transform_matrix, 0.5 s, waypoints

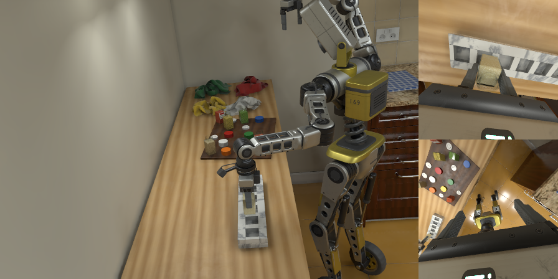R 390 -103 519, 0 0 -100, 0 -100 0, 110. L -29 706 119, 0 -1 -100, 67 -75 1, 43. Base. Camera -892 1531 974, 70 -56 -45, -67 -74 -13
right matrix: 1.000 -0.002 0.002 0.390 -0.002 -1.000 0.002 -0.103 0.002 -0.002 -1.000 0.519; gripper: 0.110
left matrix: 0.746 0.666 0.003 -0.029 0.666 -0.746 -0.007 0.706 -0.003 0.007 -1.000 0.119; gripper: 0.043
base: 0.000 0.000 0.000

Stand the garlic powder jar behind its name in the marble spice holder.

right matrix: 1.000 -0.002 0.001 0.390 -0.002 -1.000 0.002 -0.103 0.001 -0.002 -1.000 0.519
left matrix: 0.722 0.692 -0.004 -0.036 0.692 -0.722 -0.002 0.712 -0.004 -0.001 -1.000 0.113; gripper: 0.033
base: 0.000 0.000 -0.001
